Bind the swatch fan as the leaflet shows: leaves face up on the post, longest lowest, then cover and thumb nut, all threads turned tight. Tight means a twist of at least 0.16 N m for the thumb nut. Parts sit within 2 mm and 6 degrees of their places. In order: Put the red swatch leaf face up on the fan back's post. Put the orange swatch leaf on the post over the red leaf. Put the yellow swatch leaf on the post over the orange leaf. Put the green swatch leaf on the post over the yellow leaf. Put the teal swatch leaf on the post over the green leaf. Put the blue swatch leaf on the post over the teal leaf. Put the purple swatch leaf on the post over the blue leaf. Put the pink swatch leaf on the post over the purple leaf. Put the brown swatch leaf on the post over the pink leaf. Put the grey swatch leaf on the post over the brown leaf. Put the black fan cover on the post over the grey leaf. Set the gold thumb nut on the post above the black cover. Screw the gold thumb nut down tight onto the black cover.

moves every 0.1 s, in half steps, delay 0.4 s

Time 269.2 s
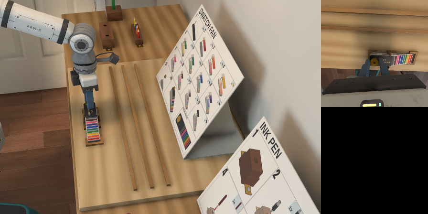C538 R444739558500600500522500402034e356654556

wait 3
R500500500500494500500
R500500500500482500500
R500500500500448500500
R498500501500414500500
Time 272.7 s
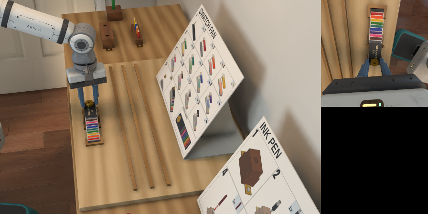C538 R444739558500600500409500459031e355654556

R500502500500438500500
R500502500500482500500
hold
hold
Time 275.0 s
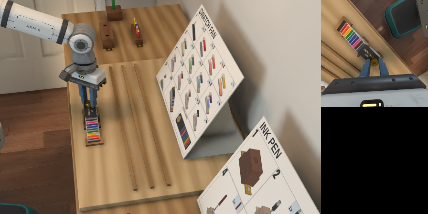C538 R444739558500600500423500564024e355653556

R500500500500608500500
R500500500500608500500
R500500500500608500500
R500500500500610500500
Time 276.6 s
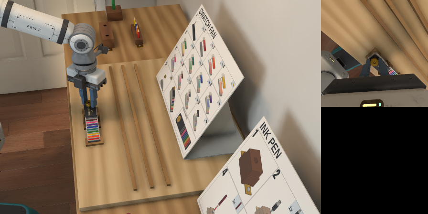C538 R444739558500600500583500444024e355654556

R500498500500526500500
hold
R498500501500500500500
hold
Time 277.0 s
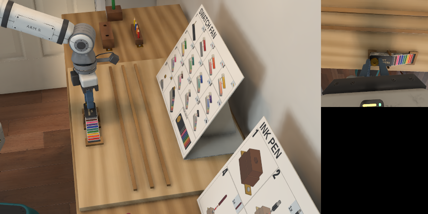C538 R444739558500600500522500402028e355654556

R500500500
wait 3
R500500500500494500500
R500500500500482500500
R500498500500446500500
R499498498500410500500
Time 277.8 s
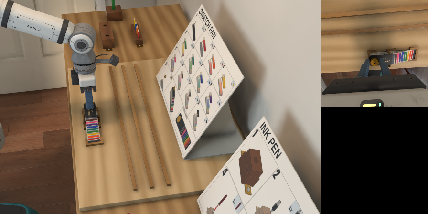C538 R444739558500600500520500402031e355654556

R499500498500390500500
R500500500500386500500
R500500500500386500500
R498500501500386500500
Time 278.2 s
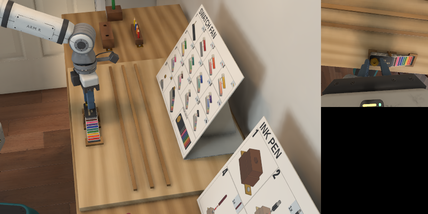C538 R444739558500600500553500415031e355654556

R500500500500386500500
R500498500500386500500
R500500500501386502500
R500500500501386502500
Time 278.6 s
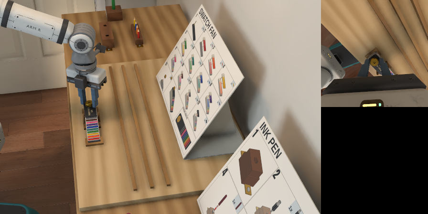C538 R444739558500600500598500482031e355653556

R500500500500386500500
R500500500500386500500
R498498501500386500500
R500500500500386500500
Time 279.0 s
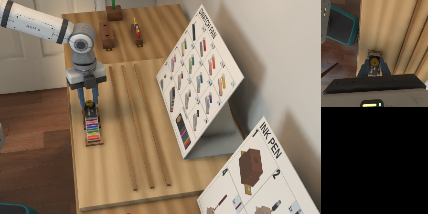C538 R444739558500600500586500551031e355653556

R500500500500386500500
R500500500500386500500
R500500500500386500500
R500498500500394500485
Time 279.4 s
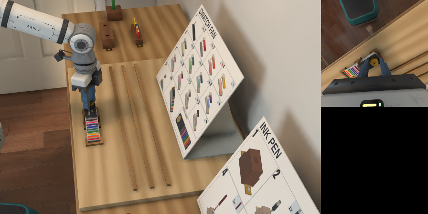C538 R444739558500600500511500599031e355653556

R500500500500436500500
R500502500500480500500
R500502500500502500500
hold
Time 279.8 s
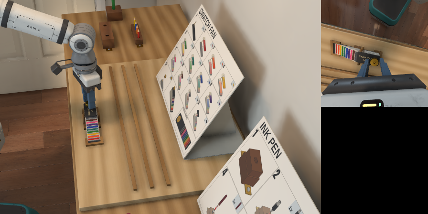C538 R444739558500600500443500582031e355654556

hold
R500502500500500500490
hold
hold
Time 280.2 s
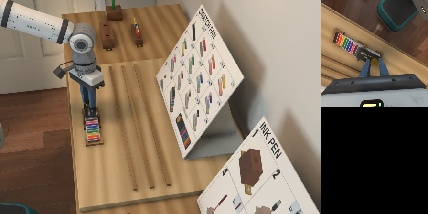C538 R444739558500600500430500571024e355654556

R500502500500548500500
R500502500500594500500
R500502500500614500500
R500502500500616500500
R500502500500616500500
R500502500500616500500
R500502500500616500500
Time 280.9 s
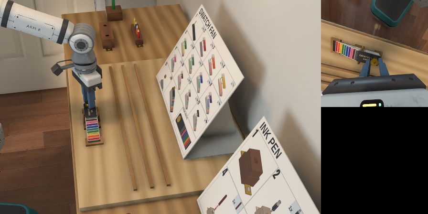C538 R444739558500600500455500589023e355654556

R498502501500616500500
R498502501500616500500
R498502501500616500500
R500502500500616500500
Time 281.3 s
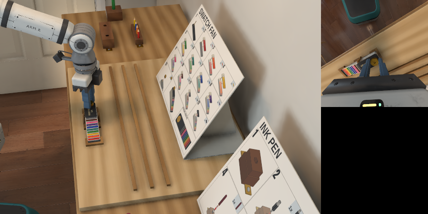C538 R444739558500600500544500590023e355654556

R500502500501616502500
R500502500501616502500
R500502500500616500500
R500502500500616500500
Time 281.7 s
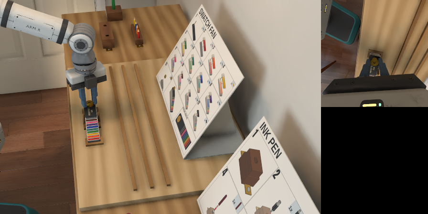C538 R444739558500600500593500538023e355653556

R500502500500618500500
R500500500500618500500
R500500500500608500500
R498500501500570500500
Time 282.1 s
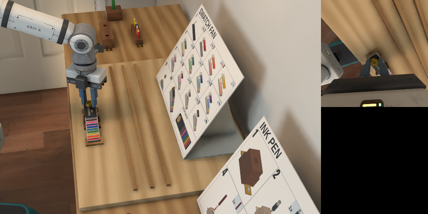C538 R444739558500600500586500449024e355654556

hold
R500500500
hold
R500500500500502500520
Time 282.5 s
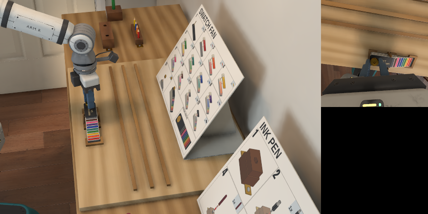C538 R444739558500600500526500403024e355653556

hold
R500500500500500500500
hold
hold
hold
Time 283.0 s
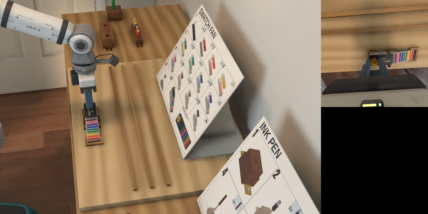C538 R444739558500600500520500402024e355653556

R500496500
R500484500
R497466499
R490440500
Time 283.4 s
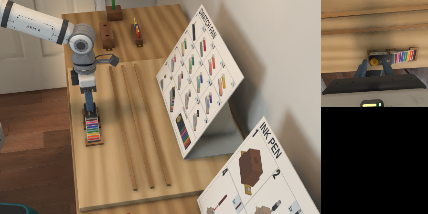C538 R444739558500600500520500402044e355654556

R480420499
R466414499
R458422499
R470446499
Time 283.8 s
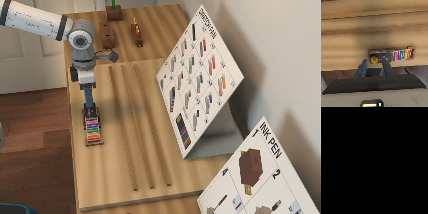C538 R444733558500600500520500402044e353653556

R488470501
R500488500
hold
hold
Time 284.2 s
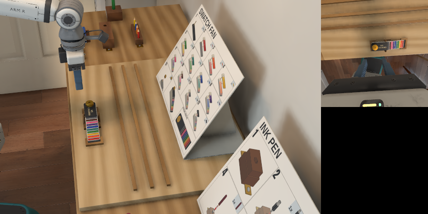C538 R437717558501600500520500402044e344651556

hold
hold
hold
hold
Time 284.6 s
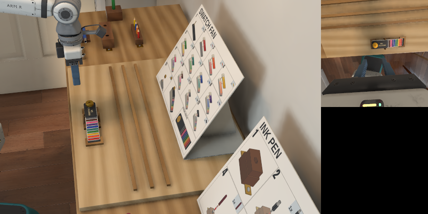C538 R437715558500600500520500402044e344651556

hold
hold
hold
hold
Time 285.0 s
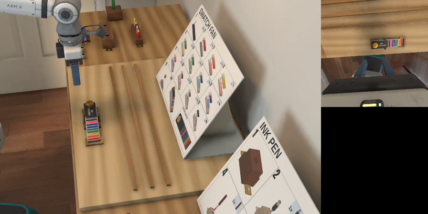C538 R437716558500600500520500402044e344651556

hold
hold
hold
hold
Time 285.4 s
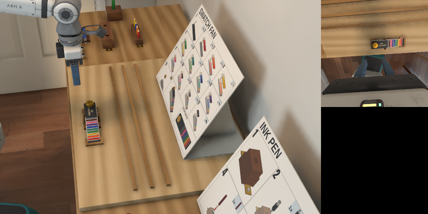C538 R437716558500600500520500402044e344651556

done
